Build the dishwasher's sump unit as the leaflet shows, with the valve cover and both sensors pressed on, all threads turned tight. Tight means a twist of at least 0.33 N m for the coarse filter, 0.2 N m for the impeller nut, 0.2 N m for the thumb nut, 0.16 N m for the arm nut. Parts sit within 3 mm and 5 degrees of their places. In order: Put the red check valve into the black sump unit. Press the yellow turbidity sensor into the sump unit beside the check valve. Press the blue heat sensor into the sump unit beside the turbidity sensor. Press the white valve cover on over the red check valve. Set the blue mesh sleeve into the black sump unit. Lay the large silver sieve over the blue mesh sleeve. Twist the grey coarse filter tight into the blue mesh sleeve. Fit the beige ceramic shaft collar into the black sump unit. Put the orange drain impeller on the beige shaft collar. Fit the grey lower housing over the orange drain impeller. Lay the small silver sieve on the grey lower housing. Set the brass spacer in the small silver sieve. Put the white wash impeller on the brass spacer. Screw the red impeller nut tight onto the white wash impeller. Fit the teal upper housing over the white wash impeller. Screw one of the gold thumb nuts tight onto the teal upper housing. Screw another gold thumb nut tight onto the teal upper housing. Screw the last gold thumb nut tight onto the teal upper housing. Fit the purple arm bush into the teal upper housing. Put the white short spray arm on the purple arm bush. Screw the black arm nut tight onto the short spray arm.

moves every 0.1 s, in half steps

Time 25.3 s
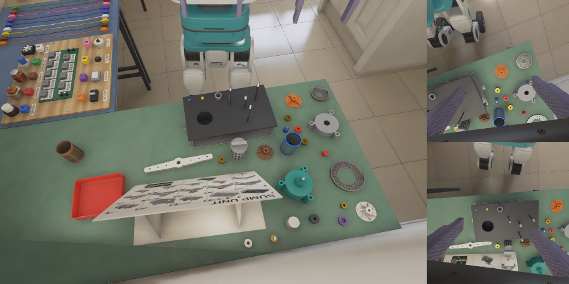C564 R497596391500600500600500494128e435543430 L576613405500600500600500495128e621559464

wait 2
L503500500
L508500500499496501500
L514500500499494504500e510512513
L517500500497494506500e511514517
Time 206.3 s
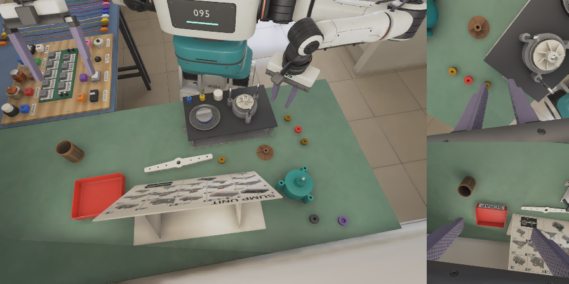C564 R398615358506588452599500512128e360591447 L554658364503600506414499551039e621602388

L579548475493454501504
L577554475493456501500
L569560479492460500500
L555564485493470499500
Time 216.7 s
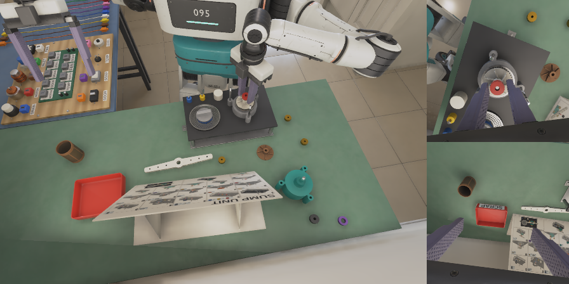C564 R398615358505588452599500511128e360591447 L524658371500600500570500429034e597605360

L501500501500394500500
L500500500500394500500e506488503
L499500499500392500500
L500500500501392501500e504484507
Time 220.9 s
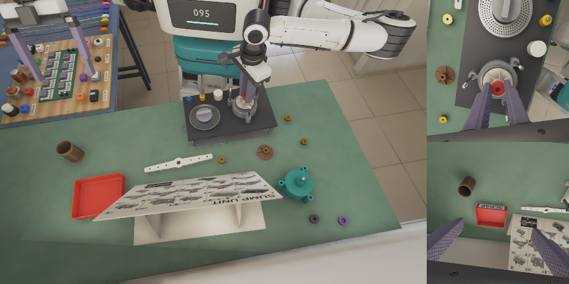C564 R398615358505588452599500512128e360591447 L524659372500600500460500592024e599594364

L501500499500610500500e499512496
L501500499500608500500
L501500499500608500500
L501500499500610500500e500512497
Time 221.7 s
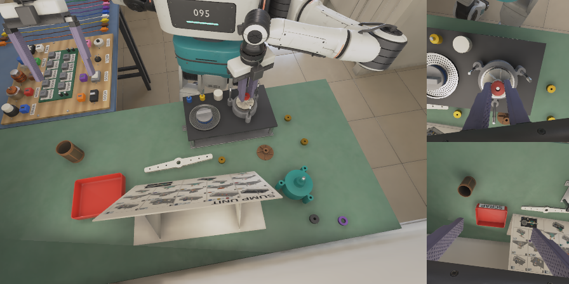C564 R398615358505588452599500512128e360591447 L524659372500600501594500533024e598601362

L500500497499610501500
L500500497499608501500
L500500497500608500500
L500500497500610500500e497510497
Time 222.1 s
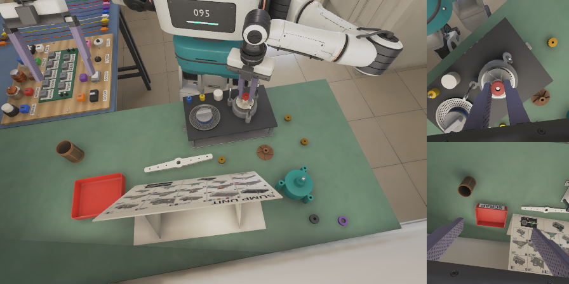C564 R398615358505588452599500512128e360591447 L524659372500600501588500453024e597604361

L500500497499610501500
L500500497499608501500
L500500497500604500500e497508497
L499500499500586500500
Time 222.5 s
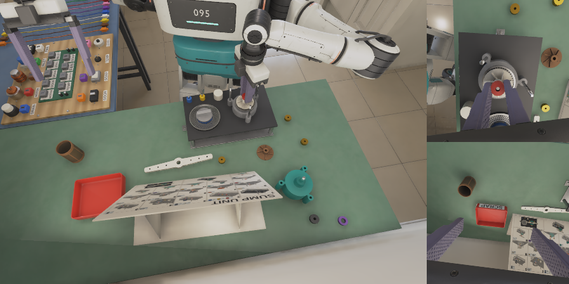C564 R398615358505588452599500512128e360591447 L524659372500600500529500404024e597606360

L499500499500562500510
L500500497500538500500
L500500497500518500500
L500500500500506500500
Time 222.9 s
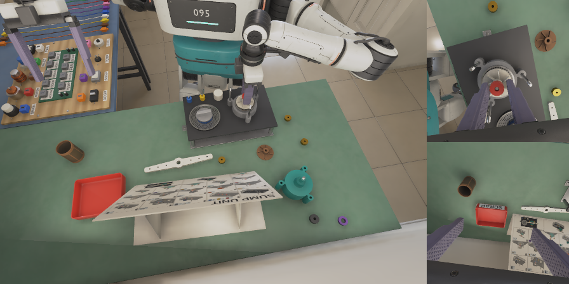C564 R398615358505588452599500511128e360591447 L524659371500600500505500400034e597608360

hold
hold
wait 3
L500500500500456500500
L500500500500410500500
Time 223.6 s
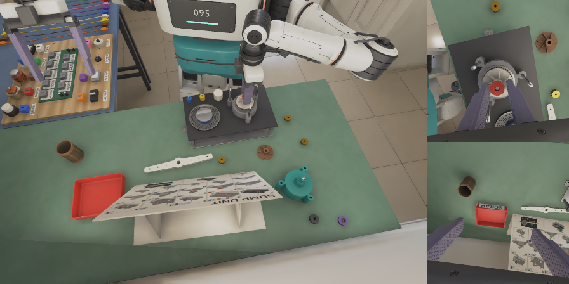C564 R398615358505588452599500511128e360591447 L524659371500600500517500401034e597607360

L500500500500394500500e504486504
L500500500500394500500
L500500500500394500500
L500500500500392500500e506480506
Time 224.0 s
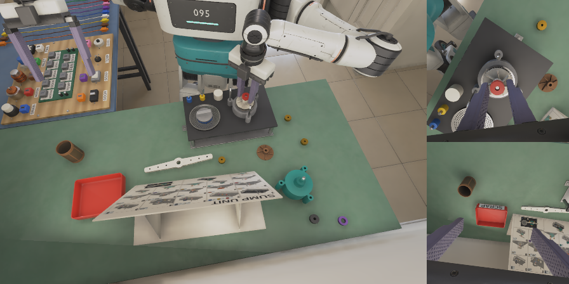C564 R398615358505588452599500512128e360591447 L524659371500600500583500444034e597605361

L501500501500392500500
L500500500500394500500
L500500500500394500500
L500500500500392500500
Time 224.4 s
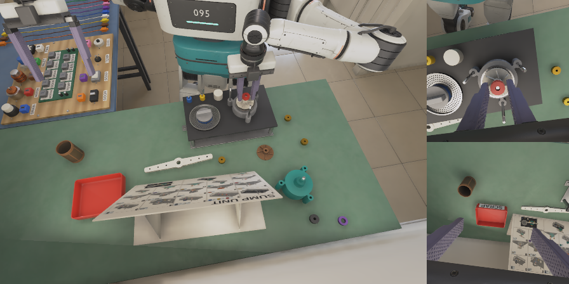C564 R398615358505588452599500512128e360591447 L524659371500600500598500521034e598601362

L500500500500392500500e503482506
L500500500500394500500
L500498500500394500500
L500500500499392501500
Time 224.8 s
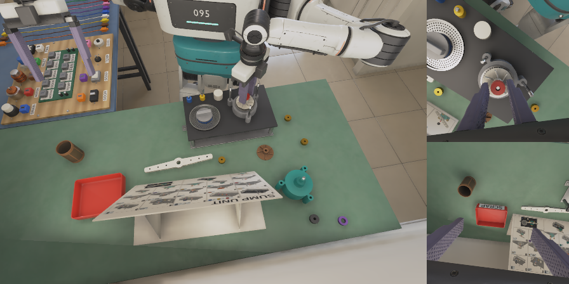C564 R398615358505588452599500512128e360591447 L524659371501600500552500585034e598598362

L500500500499392501500e504484507
L500500500500394500500
L500500500500394500500
L499500501500394500500e501484504
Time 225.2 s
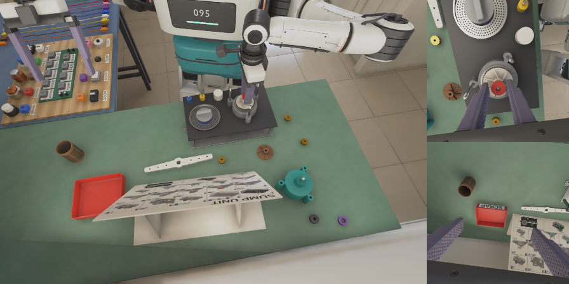C564 R398615358505588452599500512128e360591447 L524659371500600500474500597034e599595363

L500500500500394500500
L500500500500392500500
L500500500500392500500
L500500500500394500500e501482507
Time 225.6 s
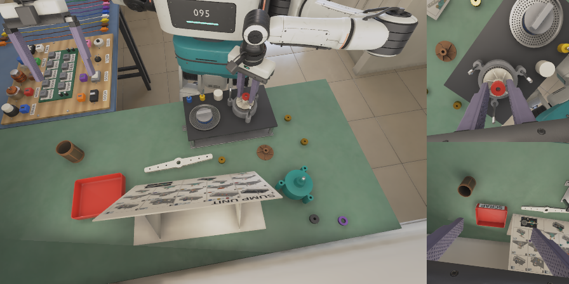C564 R398615358505588452599500512128e360591447 L524659371500600500412500548034e599592364

L500500500500394500500
L500498500499392501500
L500500500500392500500
L500500500500398500500e499480507
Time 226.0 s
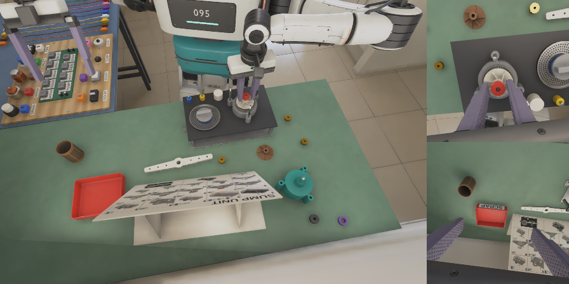C564 R398615358505588452599500512128e360591447 L524659372500600500405500469034e599589366

L500500500500416500500
L500500500500438500480
L500500500500464500500
L500500500500482500500
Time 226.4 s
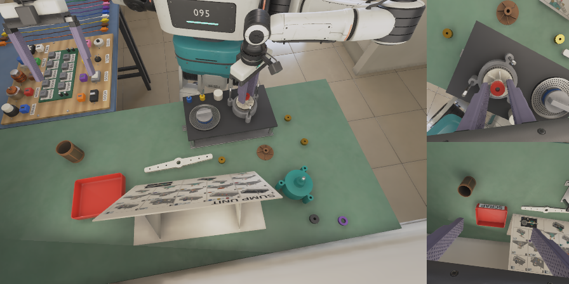C564 R398615358505588452599500512128e360591447 L524659371500600500430500428034e599587367

hold
hold
hold
hold
hold
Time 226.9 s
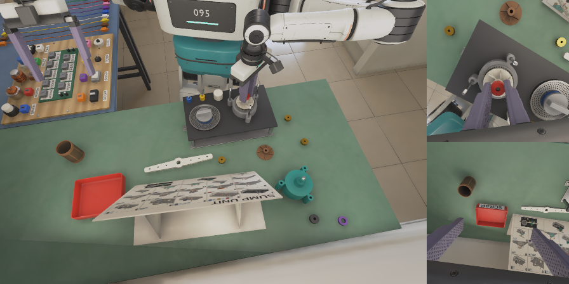C564 R398615358505588452599500512128e360591447 L524659372500600500432500426024e599586367

L500500500500546500500
L500500500500590500500
L500500500500604500500e499510496
L500500500500606500500
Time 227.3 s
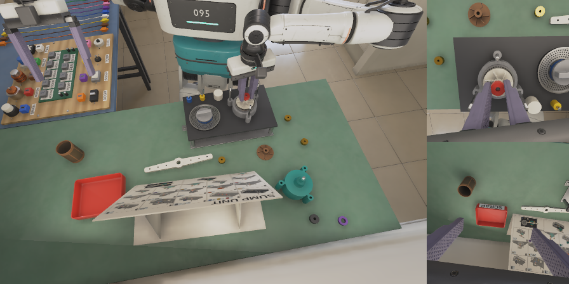C564 R398615358505588452599500512128e360591447 L524659372500600500402500480024e599589366

L500500500500608500500
L500500500500608500500
L500500500500606500500
L500500500500606500500e499510496
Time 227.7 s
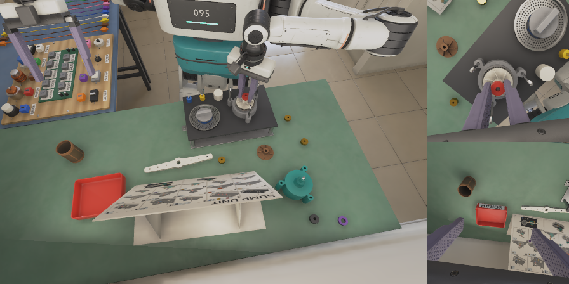C564 R398615358505588452599500512128e360591447 L524659372500600500418500557024e599593364

L500500500500608500500
L501500499500608500500
L501500499500608500500
L501500499500606500500e500510497
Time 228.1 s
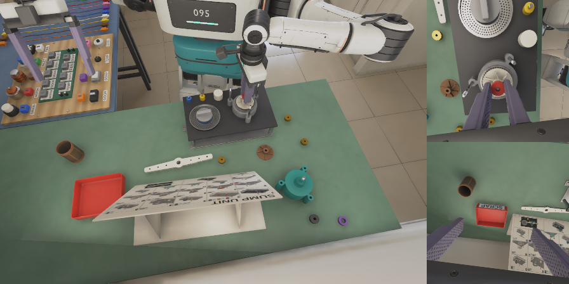C564 R398615358505588452599500512128e360591447 L524659372500600500486500599024e599596363

L501500499500606500500
L501500499500608500500
L501500499500608500500
L501500499500606500500e500512497
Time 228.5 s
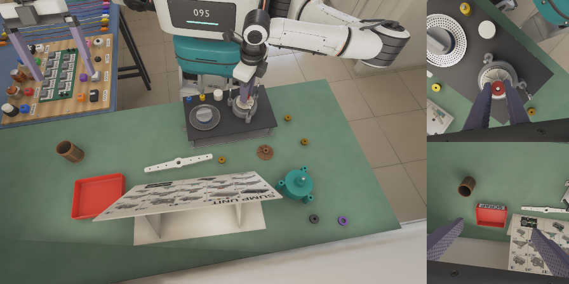C564 R398615358505588452599500512128e360591447 L524659372500600500562500579024e598599362

L501500499500606500500
L501500499500608500500
L500500497500608500500e500508497
L500500497500606500500
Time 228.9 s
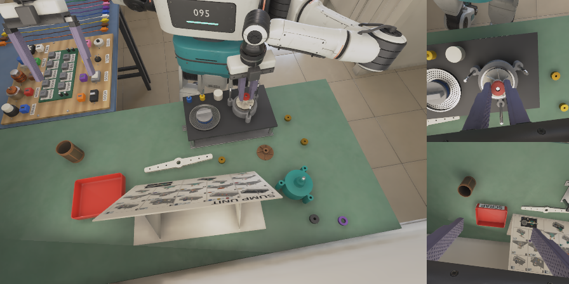C564 R398615358505588452599500512128e360591447 L524659372500600500600500510024e598601362

L500500497499606501500
L500500497499606501500
L500500497500608500500
L500500497500608500500e497510497
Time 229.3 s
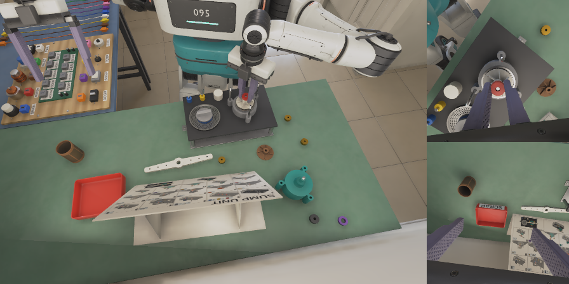C564 R398615358505588452599500512128e360591447 L524659372500600500576500435024e597605361

L500500497500606500500
L500500497500602500500
L499500499499584501500
L499500499500562500510e499502499
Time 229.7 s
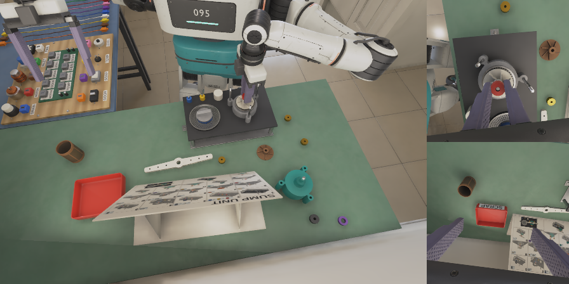C564 R398615358505588452599500512128e360591447 L524659372500600500517500401024e597608360

L499500499500538500500
L499500499500518500500
hold
L500500500500502500500
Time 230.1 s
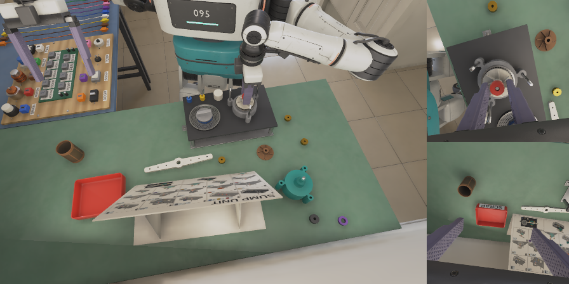C564 R398615358505588452599500512128e360591447 L524659371500600500504500400034e596608360

hold
hold
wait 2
L500500500500454500500
L500500500500408500500
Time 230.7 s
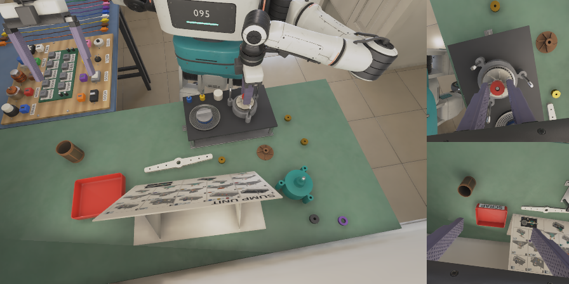C564 R398615358505588452599500512128e360591447 L524659371500600500517500401034e596607360

L500500500500392500500
L501500501500392500500e506482506
L501500501500392500500
L500500500500392500500
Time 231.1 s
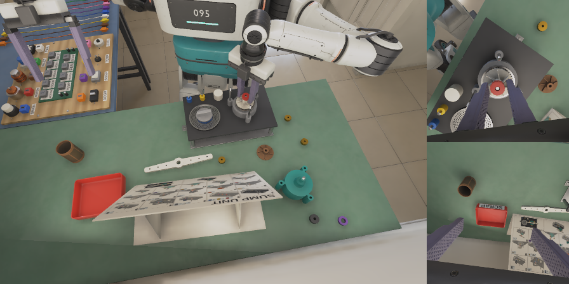C564 R398615358505588452599500512128e360591447 L524659372500600500584500445034e597604361

L500500500500392500500
L500500500500392500500e503480506
L500500500500392500500
L500500500500392500500
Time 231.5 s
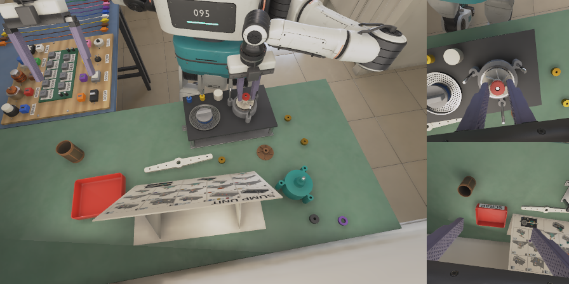C564 R398615358505588452599500511128e360591447 L524659372500600500597500523034e598601362

L500500500499392501500
L500500500500392500500
L500500500500392500500e503482506
L499500499500392500500
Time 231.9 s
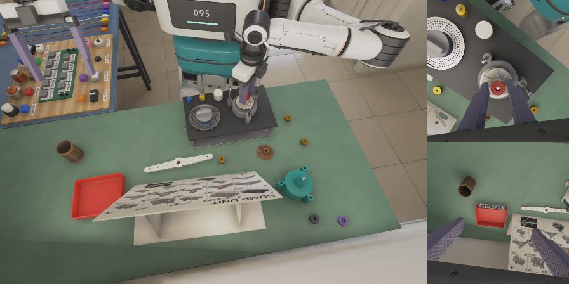C564 R398615358505588452599500511128e360591447 L524659371500600500550500587034e598598362

L500498500500392500500
L500500500500392500500
L500500500499390501500e504482507
L500500500499394501500
